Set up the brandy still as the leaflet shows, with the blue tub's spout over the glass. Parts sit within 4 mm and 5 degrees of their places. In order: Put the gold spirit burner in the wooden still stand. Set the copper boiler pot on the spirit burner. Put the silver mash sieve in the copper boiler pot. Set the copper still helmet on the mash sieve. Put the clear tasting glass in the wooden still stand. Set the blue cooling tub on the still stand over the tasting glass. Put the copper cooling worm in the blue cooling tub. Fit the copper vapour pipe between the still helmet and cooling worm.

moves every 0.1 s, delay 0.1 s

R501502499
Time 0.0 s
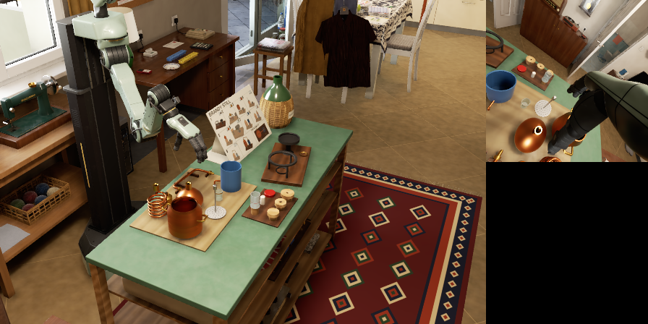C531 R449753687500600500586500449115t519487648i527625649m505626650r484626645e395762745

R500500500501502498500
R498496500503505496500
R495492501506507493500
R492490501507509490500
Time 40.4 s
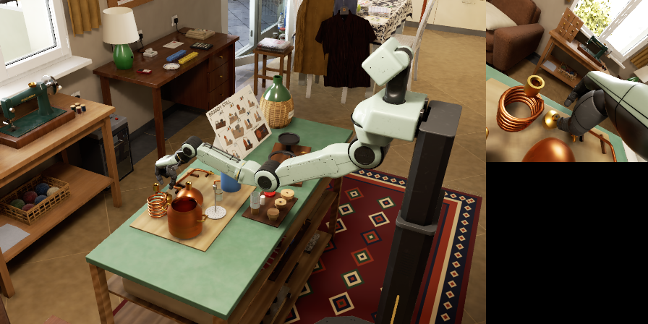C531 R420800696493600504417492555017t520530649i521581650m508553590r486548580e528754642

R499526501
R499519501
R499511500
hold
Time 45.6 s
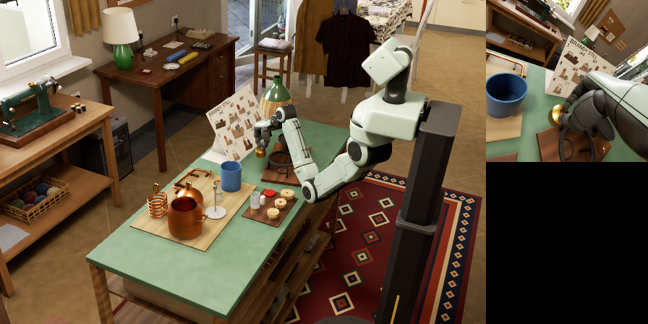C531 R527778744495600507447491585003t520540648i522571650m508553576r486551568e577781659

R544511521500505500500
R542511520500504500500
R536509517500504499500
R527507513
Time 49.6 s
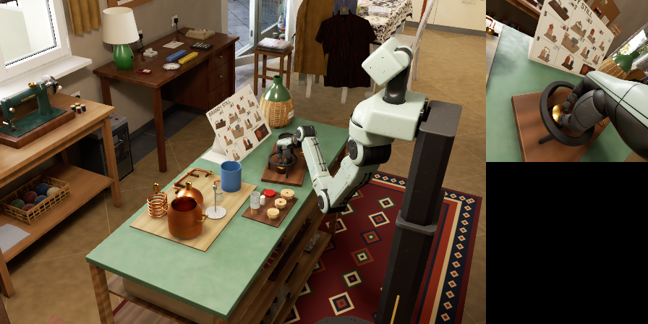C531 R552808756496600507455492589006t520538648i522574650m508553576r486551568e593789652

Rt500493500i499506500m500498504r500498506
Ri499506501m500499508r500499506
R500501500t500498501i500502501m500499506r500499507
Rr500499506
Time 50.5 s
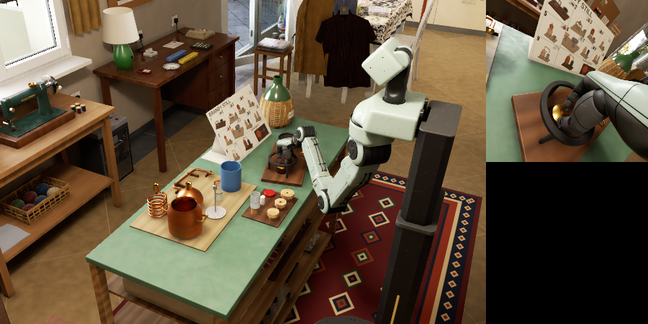C531 R552808756496600507455492589014t520533649i521580650m508551586r487548579e593789652

R500481500t500493500i499507500m500500503
R499471498t500490500i499510500m500501502
R497466496500500501500t500489500i499511500
R491468489499501502500t500488500i500511500
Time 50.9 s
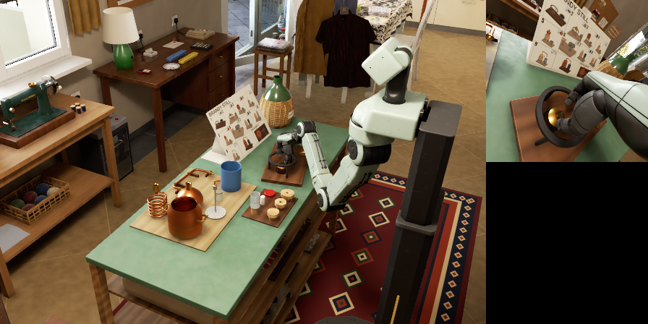C531 R552800756496600508455492589023t520527649i520586650m508552589r487548580e592787654

R482474479498503503500t500488500i500511500
R474483470498504504500t500488500i500511500
R468491463498505504500t500488500i500511500
R466495461497505505500t500488500i500511500
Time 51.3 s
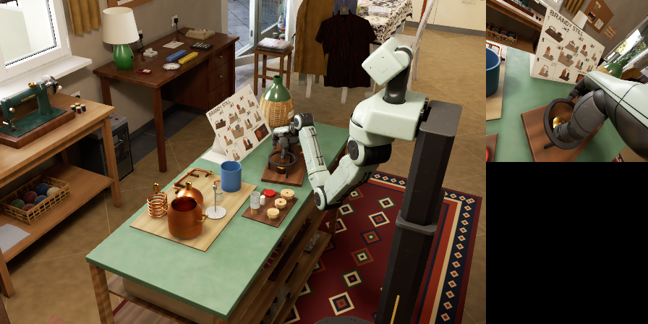C531 R544788747491599507459491591045t519512649i520600650m508552589r487548580e588787654

R466497460497505505500t500488500i500511500
R467496461497505505500t500489500i500511500
R466496461497505506500t500489500i500509500
R466496461498505506500t500490498i500510498
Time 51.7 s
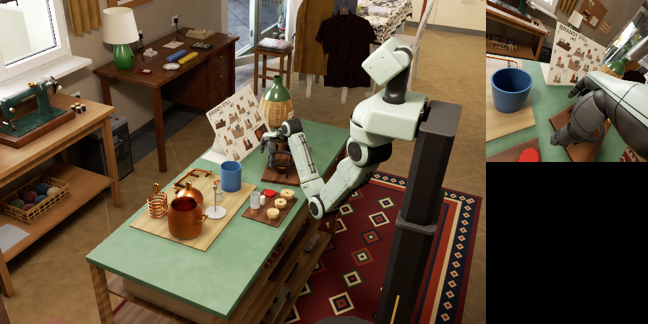C531 R528785730484599504468491594067t519498649i519615650m508552589r487548580e583790644

R467497460498504505500i500507498
R466496460497504505500t500496499
R466496461497505505500
R467496461497505505500
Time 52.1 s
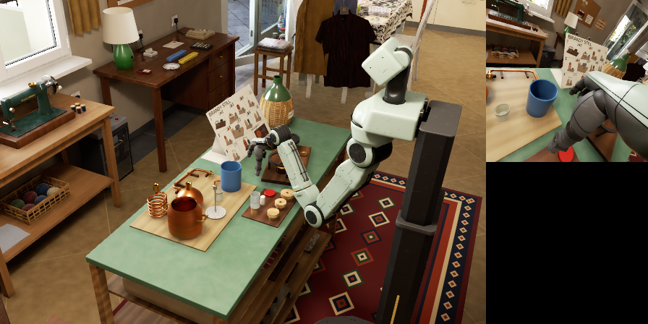C531 R513783712476597503476491597082t519488647i519624648m508552589r487548580e578792636

R467496461497505506500
R466496461498504506500
R466496460498504505500
R466496460497505505500
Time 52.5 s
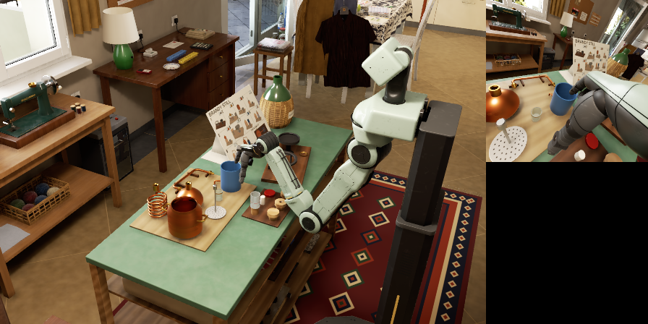C531 R497780694468595502485493599083t519487647i519625648m508552589r487548580e572793628

R466496461497505506500
R467496461498505506500
R467496460498504505500
R466496460497504505500
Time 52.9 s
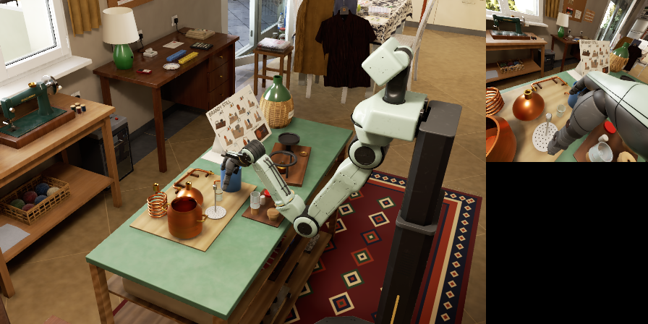C531 R482778677460592502494495600083t519487647i519625648m508552589r487548580e565792621

R466496461497505505500
R467497462498505505500
R468496462498504506500
R472497466498504505500
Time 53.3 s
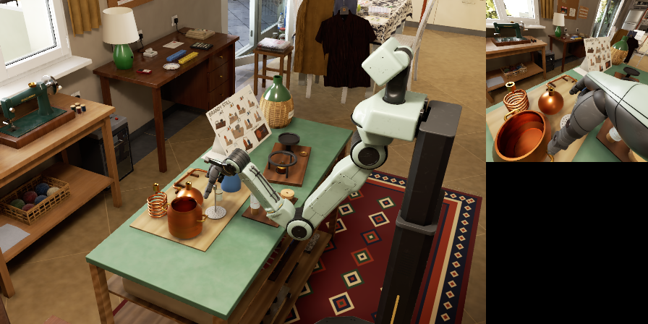C531 R466776659454589503502498600083t519487647i519625648m508552589r487548580e556789614

R478498474498503504500
R486499484
R495500494500500501500
hold
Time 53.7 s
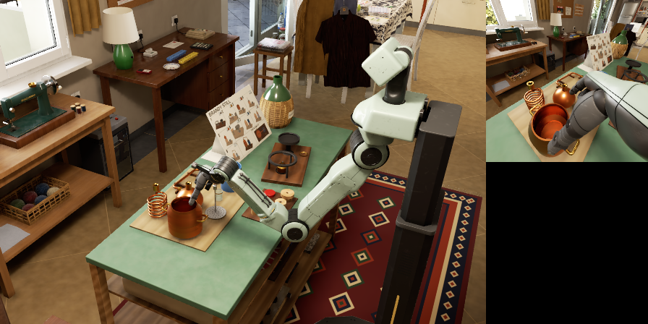C531 R456774647449586503507500600083t519487647i519625648m508552589r487548580e551786609

R500501500
hold
R500501500
hold
hold
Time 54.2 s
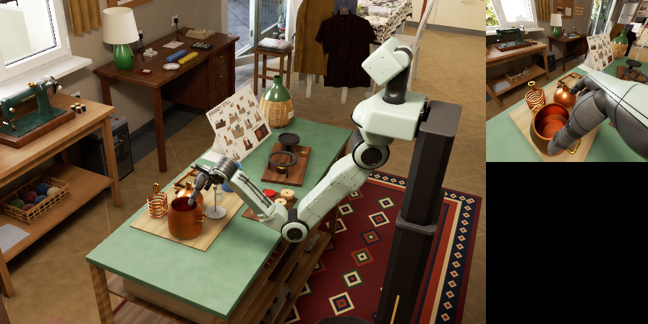C531 R456774647448585503507500600083t519487647i519625648m508552589r487548580e551786608

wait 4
R499502500
R495509501
R490517502
R487522503
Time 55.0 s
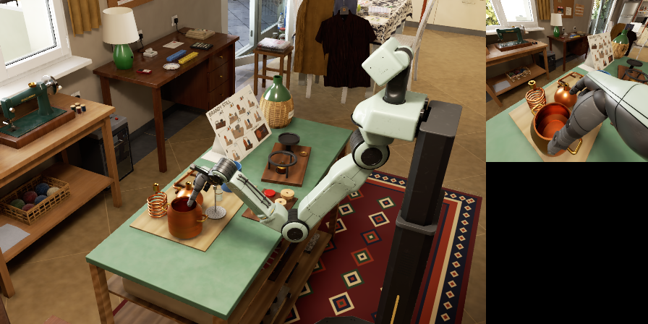C531 R454777647448585503507500600083t519487647i519625648m508552589r487548580e551786608

R486524502
R488522501
R490518501
R492515501
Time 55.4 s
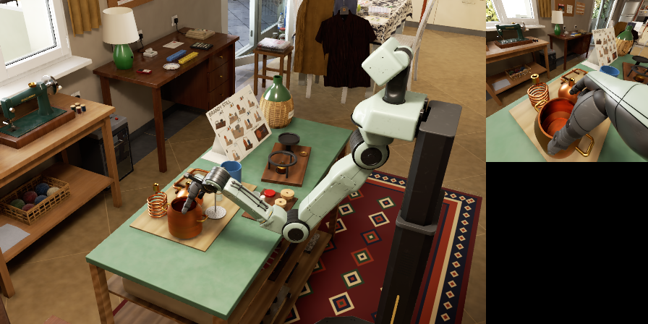C531 R448786648449586503507500600083t519487647i519625648m508552589r487548580e552786608

R494512500
R497507500
hold
R500501500499501500500
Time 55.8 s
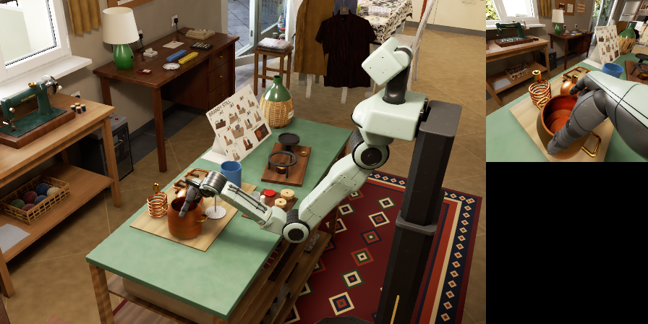C531 R446790648448586503507500600083t519487647i519625648m508552589r487548580e552786608

hold
R500500500500500500500
hold
hold
hold
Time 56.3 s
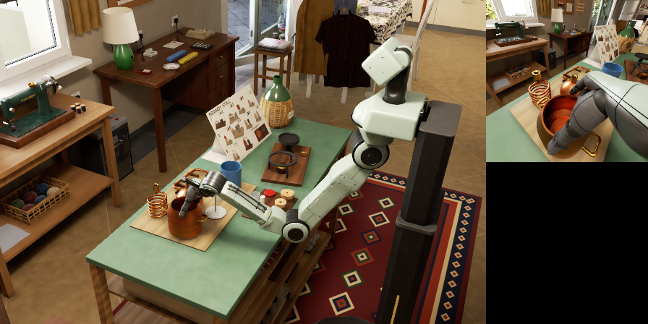C531 R446790648448586503507501600083t519487647i519625648m508552589r487548580e552786608

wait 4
Rt500501501i500494502
Rt500504501i500490502
Rt500505501
Rt500506501i500496500
Ri500501500
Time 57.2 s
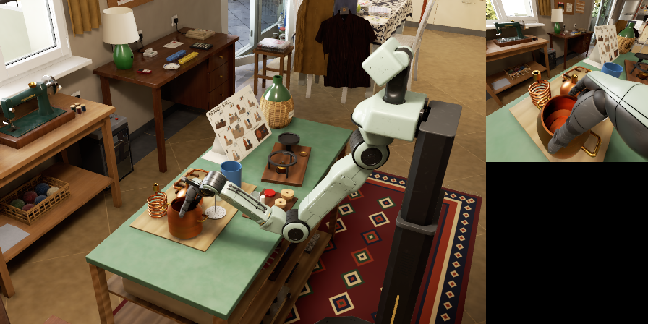C531 R446790648448586503507501600076t519490648i519618650m508552589r487548580e552786608

Rt500508502i500490502m500500499r500500499
Rt500520505i501475503m500500496r500500497
Rt501532504i503462501r500500496
Rt501533504i503462501m500500496
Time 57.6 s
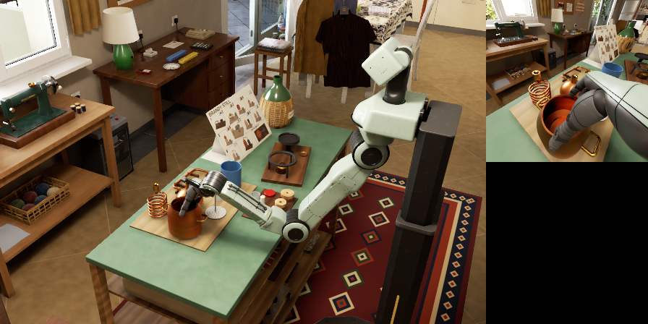C531 R446790648448586503507501600073t519493649i519617650m508552587r487548578e552786609

Ri502464501m500500496r500500497
Rm500500496r500500497
Rt500533503m500500496r500500497
Rm500500496r500501497
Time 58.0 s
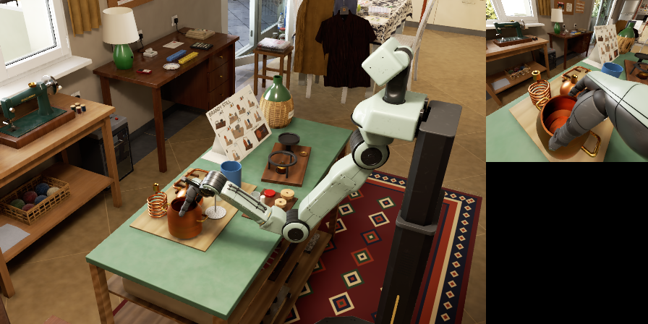C531 R446790648448586503507501600072t519493649i519615650m508552583r487548574e552786609

Rm500500496r500501497
hold
R500500500m500501497r500501497
hold
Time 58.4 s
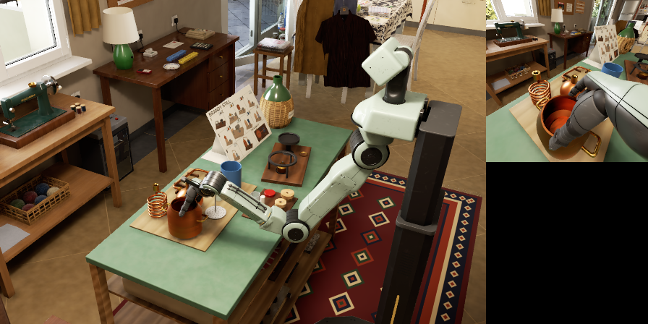C531 R446790648448586503507501600072t519493649i519616650m508552578r487549571e552786608

hold
Rm500501499r500501498
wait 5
R500499499
hold
hold
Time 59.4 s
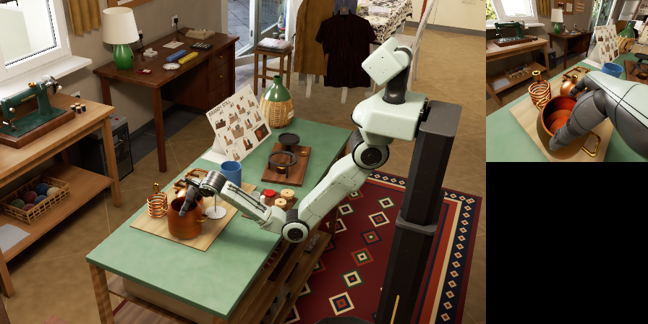C531 R446790648448586503507501600073t518493649i519615650m508554576r486551567e551786608

R501500500
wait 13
R501488500t503533504i503464501r500501500
R501476502
R502467509
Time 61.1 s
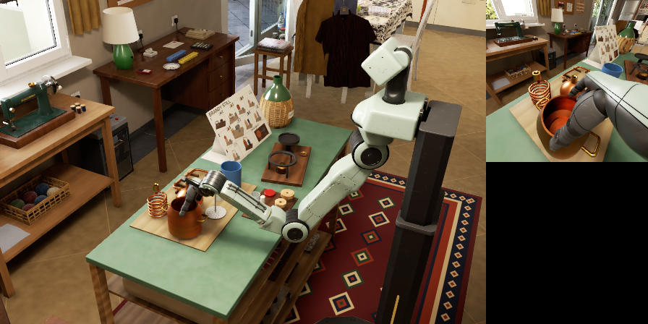C531 R446788648449586503507501600073t518493649i519615650m508554576r486551567e551786609

R504463516500499500500
R505463522t500524498i502476494
R504461528500498500500t501525490i502479491
R503466525t498468496i499495500m500498514r500496513
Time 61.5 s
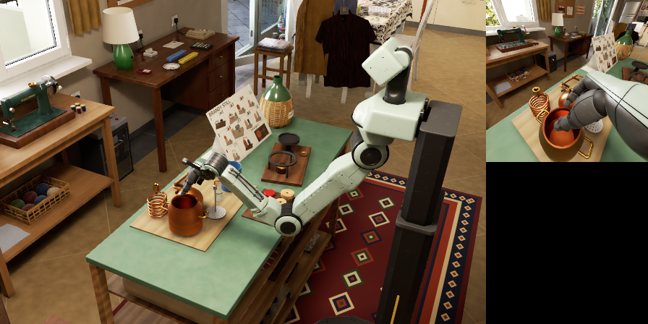C531 R448769656448585503506501600015t521530652i522574649m508554576r486552567e542779615

R502483513t498463498i498505503
Rt498465500
Rt500493498i500500501
R500501500i500496500
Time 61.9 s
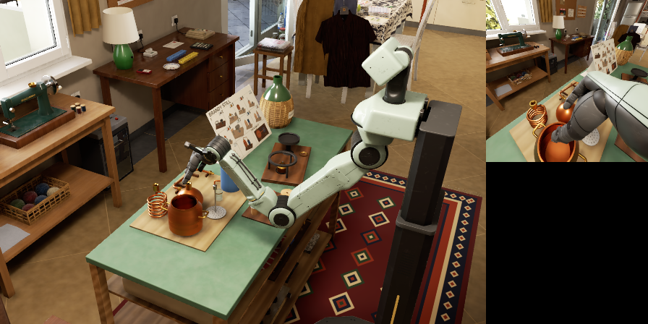C531 R448762662448585502505501600042t519501649i521573650m508552589r487548579e540777617

Rt500505500
Rt500507500i501495500
Rt500507500i500495500
Rt500507500
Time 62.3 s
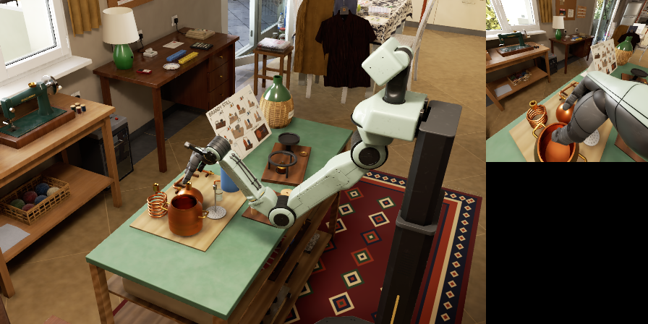C531 R449762662448585502505501600036t519506649i521569650m508552589r486548580e540777617

Rt500508500i501495500
Rt500509500i501496500
Rt500509500
Rt500509500
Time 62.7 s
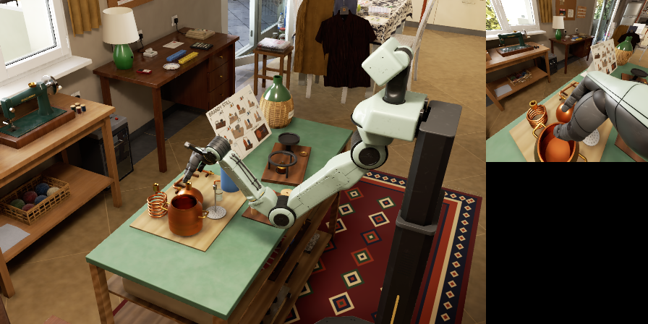C531 R448762662448585502505501600024t520515649i522564651m508552589r486548580e540777617

Rt500508500i500499500
Rt500508500
Rt500508500
Rt500508500
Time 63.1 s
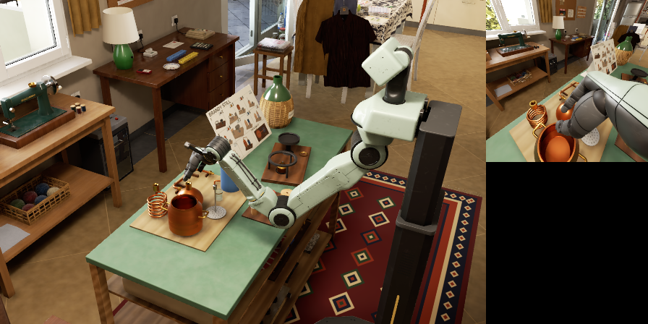C531 R448762662448585502505501600013t520525649i523562650m508552589r486548580e540777617

Rt500507500
Rt500507500
Rt500507500
Rt500506500
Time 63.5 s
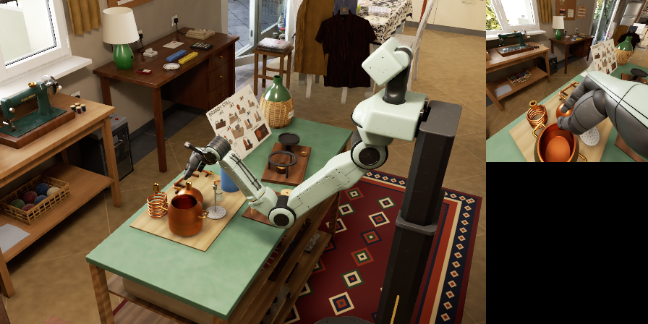C531 R448762662448585502505501600004t520534649i523562650m508552589r486548580e540777617

R500502499t500507500i499505500
R503507494t500501500i498514501
R508514489500501500500t500496500i498515500
R511520484500502500500t500491500i498517500
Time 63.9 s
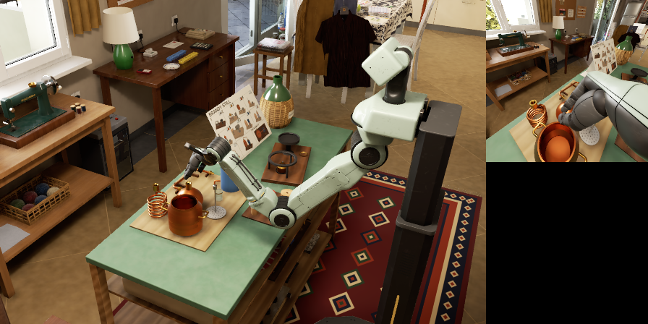C531 R449764660448585502505501600000t520541649i522565651m508552589r486548580e541778616

R513523481t500489500i499512499
R511521483500501500500t500488500i499511499
R508517488501502499500t499488500i499510499
R504510493500501499500t499488500i499511500
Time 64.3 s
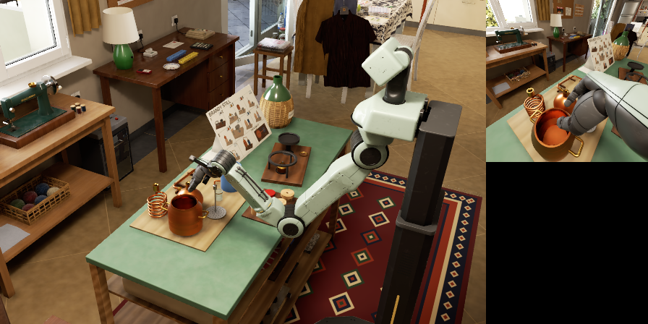C531 R454772653448585503507501600019t520530649i520583650m508552589r486548580e549784611

Rt500488500i500511500
R501501501500500500500t500489500i500511500
Rt501489500i500511500
R500501500t500489500i500512500
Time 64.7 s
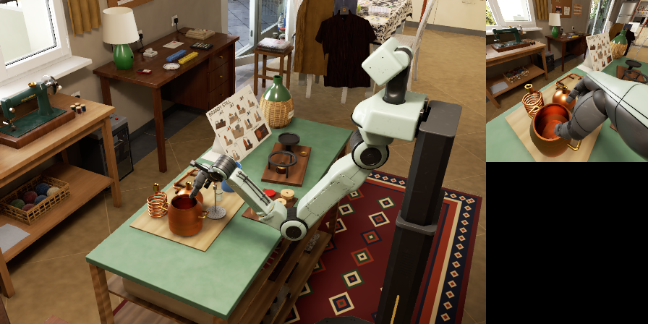C531 R455775651448586504508500600040t519516649i520596650m508552589r486548580e550785610

Rt500488500i500512500
Rt500488500i500511500
Rt500488500i500511500
Rt500489499i500510499
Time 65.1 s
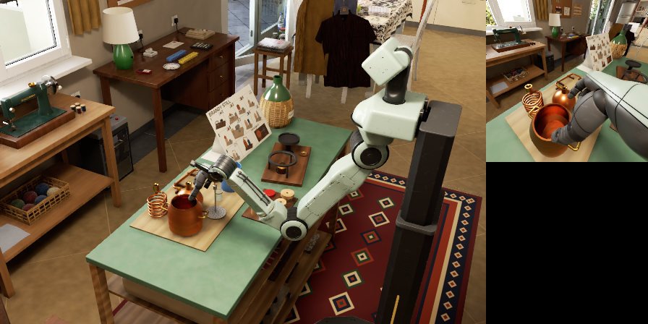C531 R455775651448586504508500600061t519501649i519611650m508552589r486548580e550785610

Rt500490498i500510498
hold
hold
Rt500498500
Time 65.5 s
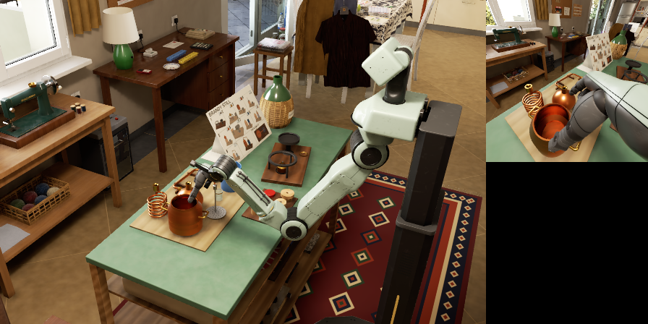C531 R455775651448586504508500600080t519489648i519624649m508552589r486548580e550785610

hold
hold
hold
hold
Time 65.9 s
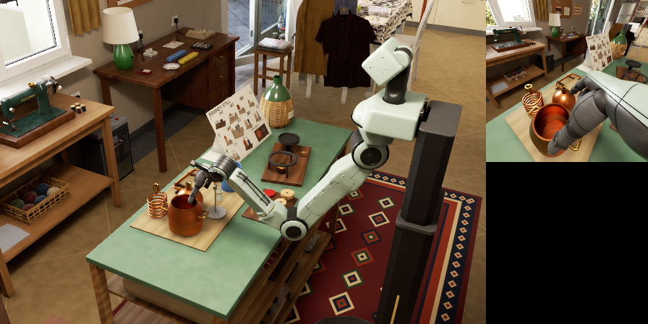C531 R455775651448586504508500600083t519487647i519625648m508552589r486548580e550785610

R495509500
R490518501
R488523501
R487524501
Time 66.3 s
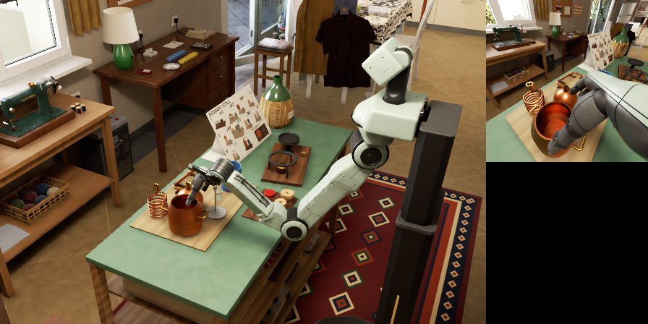C531 R452781652449586504508500600083t519487647i519625648m508552589r486548580e551786610

R488521501
R490518501
R492515500
R494512500
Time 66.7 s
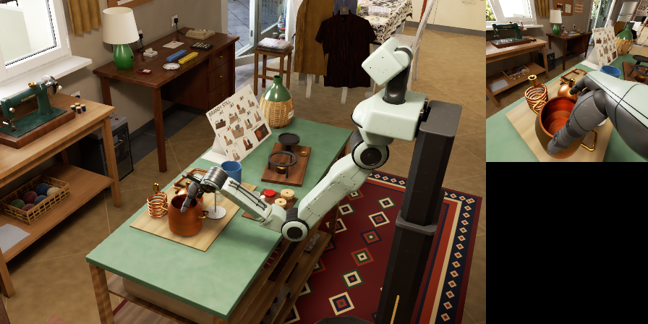C531 R447788652449586504508500600083t519487647i519625648m508552589r486548580e551786610

R497507500
hold
hold
hold
hold
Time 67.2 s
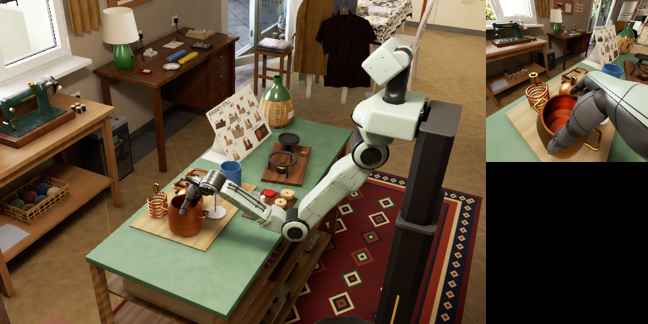C531 R446790652448586504508500600083t519487647i519625648m508552589r486548580e551786610

Rt500503501i500492502
Rt500505501i500490501
Ri500491501
Rt500504500i500499500
Rt500505500i500501501
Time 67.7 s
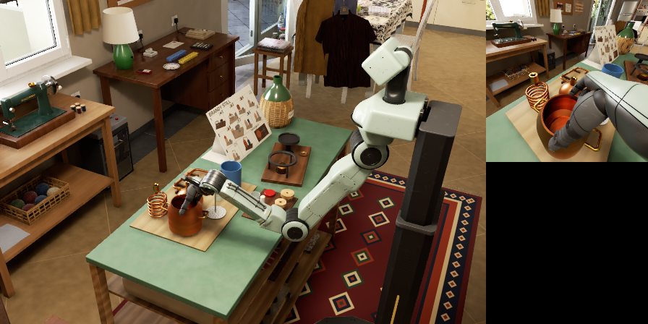C531 R446790652448586504508500600074t519492649i519618649m508552589r486548580e552786610

Rt500507502i500490502r500500499
R500501500t500519503i501474502m500500497r500500497
Rt501531503i503461500m500499496r500500496
Rt501537502i503462499
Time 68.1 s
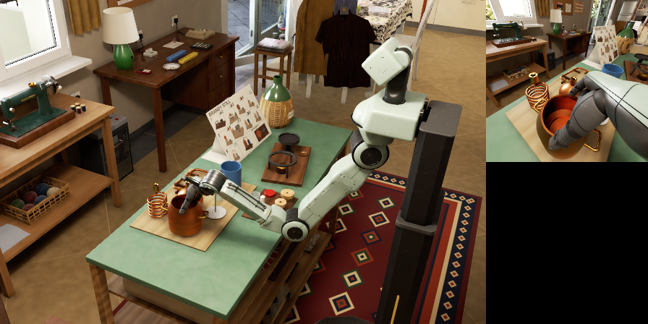C531 R446790652448586504508500600072t520493649i519615650m508552588r486548578e551786610

Rm500500496r500500496
R500501499500500500500m500500496
Rm500500496r500500497
Rm500500496r500501497
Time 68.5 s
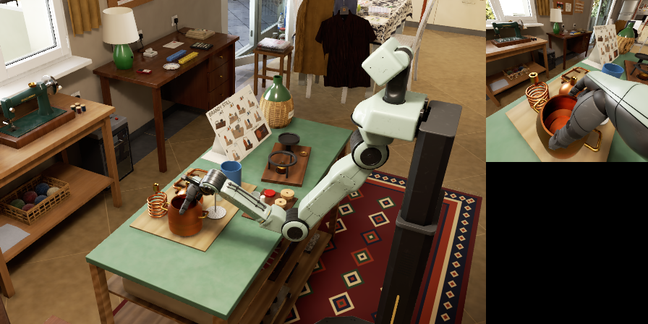C531 R446790652448586504508501600070t520494649i520614650m508552583r487548574e551786610

R500495500
R500484500m500500496r500501497
R501470501
R503459502t503537502m500501497r500501497
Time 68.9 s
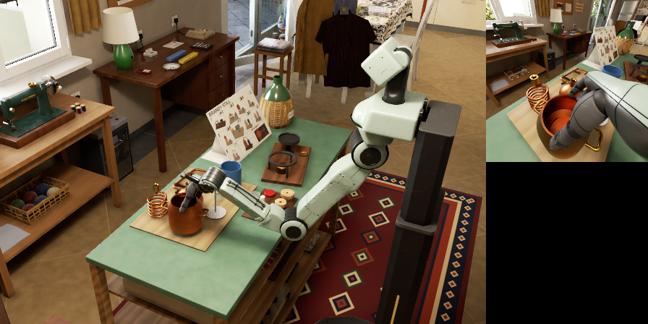C531 R446786652449586504508501600070t518494649i520614650m508552579r486549571e550785610

R505453504
R506449506500499500500
R508448512t504537502m500501499r500502499
R512451519500499500500
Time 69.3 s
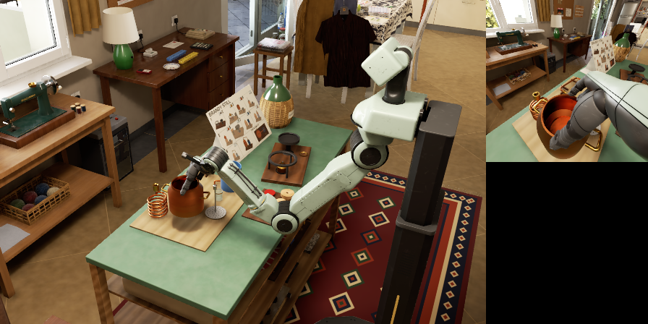C531 R448765654448586503507500600071t518494649i520614650m508553576r486550568e542779612

R517459529500499500500
R520469538500499500500
R522478544500499500500
R524482547500499500500
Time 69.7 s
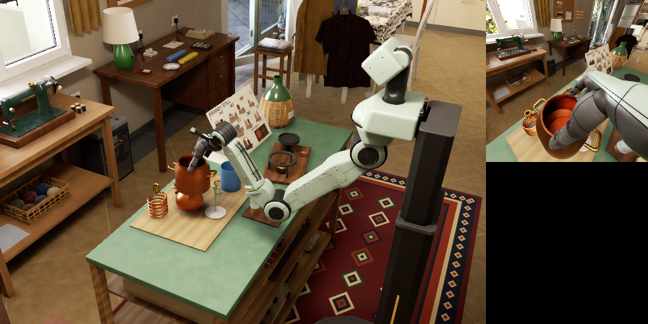C531 R455749668448585502506501600071t519493649i520614650m508554576r486552568e536773621

R524485547
R524486547
R525487546500499500500
R527488546
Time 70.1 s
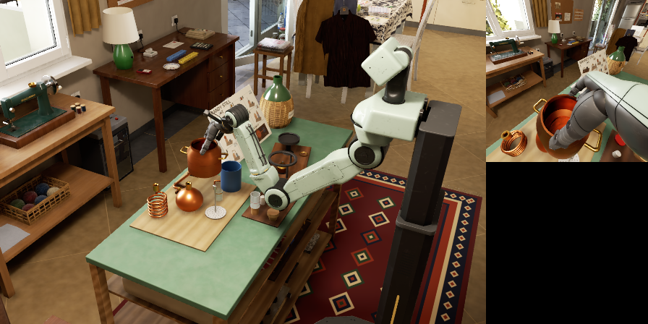C531 R466743690448586501504501600071t519493649i520614650m508554576r486552568e538770635

R529490546
R531493544501500501500
R534497542501499501500
R537500540500499500500
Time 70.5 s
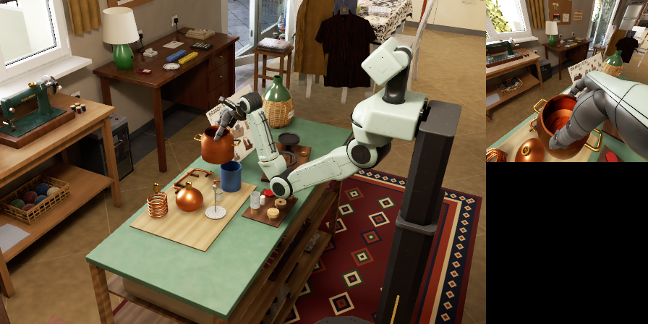C531 R481739712448585501503501600071t519493649i520614650m508554576r486552568e547767653

R539502538
R540505536
R542509533500499500500
R543512530
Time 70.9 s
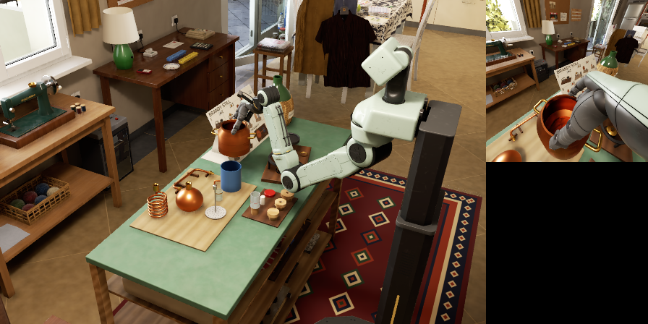C531 R496742727448586500502501600071t519493649i520614650m508554576r486552568e556768661

R544514528
R545516525501500501500t504537502i502465500
R546517523501499501500
R545518523500499500500
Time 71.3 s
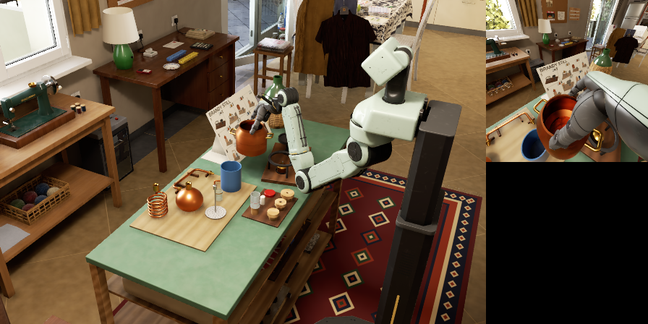C531 R516749739448585499500501600071t519493649i519614650m508554576r486552568e571773666

R545519523
R545519523500499500500
R545519523
R543518521
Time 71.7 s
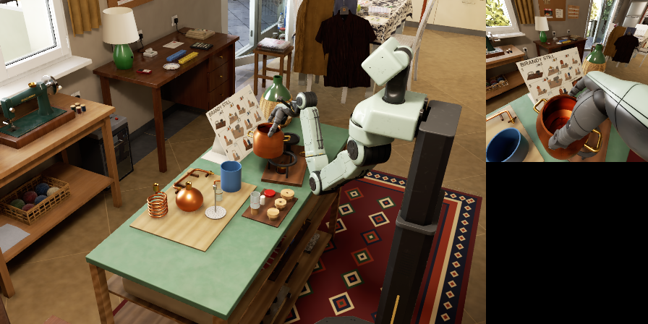C531 R536758749448585498498501600071t520493649i519614650m508554576r486552568e585777667

R537514518500500500500
R528511514
R517507508
R507502502
